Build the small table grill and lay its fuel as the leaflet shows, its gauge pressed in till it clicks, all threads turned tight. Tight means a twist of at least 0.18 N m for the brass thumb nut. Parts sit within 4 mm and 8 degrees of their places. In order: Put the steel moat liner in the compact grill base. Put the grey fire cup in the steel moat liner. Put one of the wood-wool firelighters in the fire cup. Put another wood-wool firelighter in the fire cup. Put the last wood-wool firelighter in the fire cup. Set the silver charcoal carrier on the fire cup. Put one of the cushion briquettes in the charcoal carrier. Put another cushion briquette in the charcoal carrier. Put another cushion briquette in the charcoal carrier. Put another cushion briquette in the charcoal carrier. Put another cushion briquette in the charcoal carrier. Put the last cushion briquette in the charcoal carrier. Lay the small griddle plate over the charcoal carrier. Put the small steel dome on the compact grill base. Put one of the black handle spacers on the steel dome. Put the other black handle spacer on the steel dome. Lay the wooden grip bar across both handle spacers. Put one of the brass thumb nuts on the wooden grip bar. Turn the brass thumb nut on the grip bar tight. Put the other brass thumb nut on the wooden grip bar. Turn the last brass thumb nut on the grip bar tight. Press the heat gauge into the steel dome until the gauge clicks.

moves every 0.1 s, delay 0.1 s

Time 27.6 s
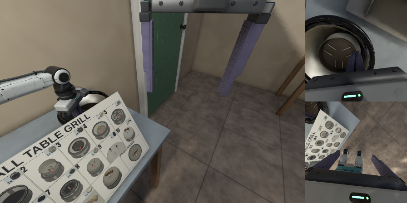C539 R517537302500600500599500490128e581484266 L414624355500600501496501400004e387546286

hold
hold
hold
L500501500
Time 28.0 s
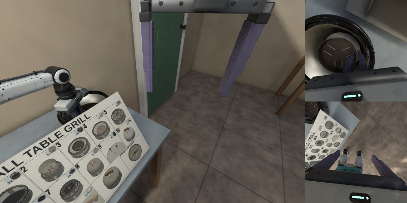C539 R517537302500600500599500490128e581484266 L414625355500600500496500400017e387546286

hold
L500494500
L500483500
L500467501
L500454500e497481499
L492452497500494499500e494479494
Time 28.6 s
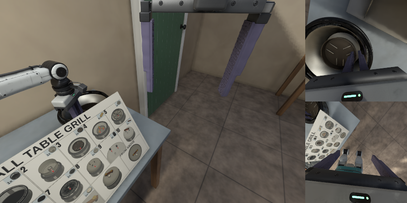C539 R517537302500600500599500490128e581484266 L414617355500600500496500400017e387543285

L477460492500484498500
L462475487500475497519
L452490483501468496500
L447501479501464495500
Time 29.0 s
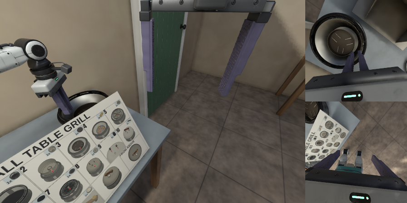C539 R517537302500600500599500490128e581484266 L405600352503600501517501402017e381537280

L446505478502462495500
L446507477503462496500
L446508476503462496500
L447509475503462497500
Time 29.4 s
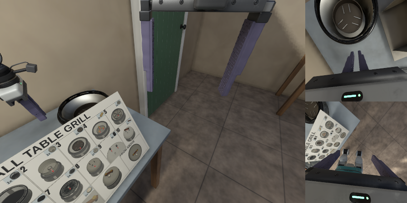C539 R517537302500600500599500490128e581484266 L382601343507599508567501426017e370539263

L448510474504462498500
L448510472505462499500
L449510470505462499500
L450510469505462499500
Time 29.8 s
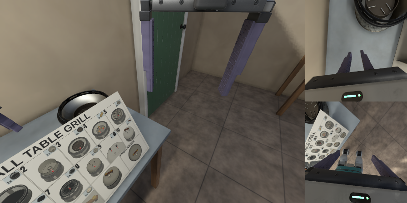C539 R517537302500600500599500490128e581484266 L359606331504598518597500475036e364540245

L450510468505462500500
L450510466504462501500
Re500499500 L451510464504462502500e500501470
L452510462504462503500e501502472
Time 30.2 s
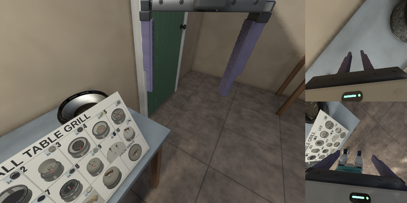C539 R517537302500600500599500490128e581484266 L337610317492597524595500532036e362539229

L454510461504462503500e502500476
L454510458503462504500e501499481
L455509457503462504500
L456509455503461504500
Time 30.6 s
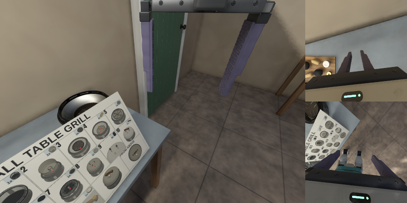C539 R517537302500600500599500490128e581484266 L316614300475595520562500578036e363539219

L458510453502461505500
L459510450501462505500
L461509449500462505500
L463509449499462505500
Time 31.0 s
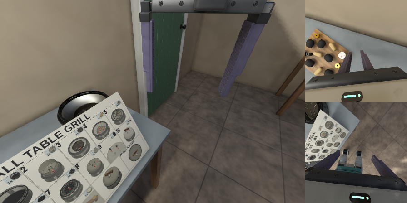C539 R517537302500600500599500490128e581484266 L297619279461592504509500600036e363538216

L466510449498464505500e497505515
L473509456498470505500
L481507469499478503500
L489504482499487502500
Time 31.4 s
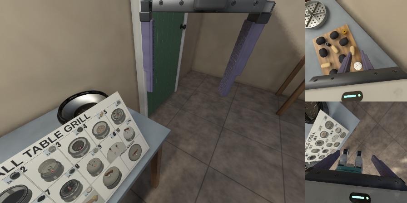C539 R517537302500600500599500490128e582484266 L283623258459589481458500591036e363540222

L496501493
L500500499500499500500
hold
hold
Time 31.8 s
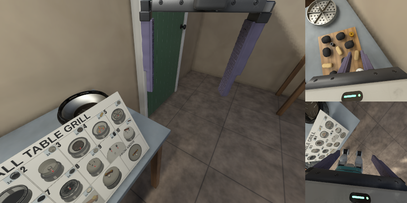C539 R517537302500600500599500490128e581484266 L280624253460588476447500585036e362540225

L500499500
L500498500
hold
hold
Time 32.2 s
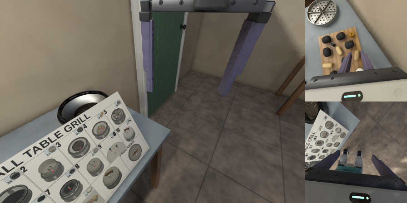C539 R517537302500600500599500490128e581484266 L280623253460589476447500585036e362540225

hold
B496500500
B484500501
B468500502
B455500503
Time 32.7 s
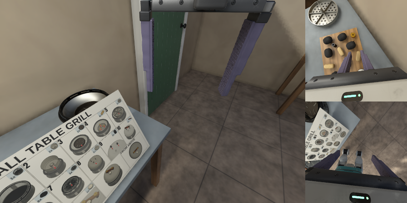C539 R517537302500600500599500490128e581484265 L280623253460588475447500585036e362540224

B449500503
B453500502
B465500502
B481500501
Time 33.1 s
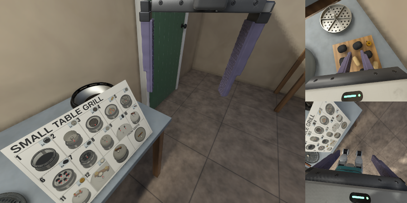C539 R517537302500600500599500490128e582484269 L280623253460589476447500585036e363540227

hold
hold
hold
hold
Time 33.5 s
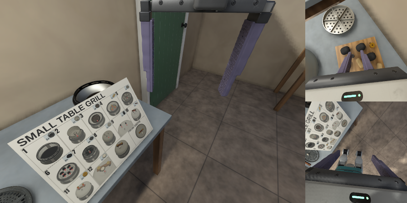C539 R517537302500600500599500490128e581484266 L280623253460589476447500585036e362540224

hold
hold
L500499502
L501495509500502500500
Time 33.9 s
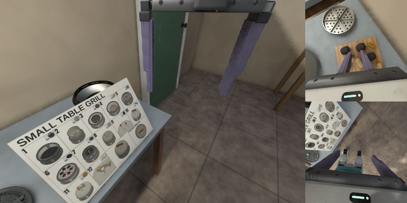C539 R517537302500600500599500490128e581484266 L280623253460589476447500585036e362540225

L501492519500505500500
L502494532500508500500
L502499543500509500500
L503504547499510500500
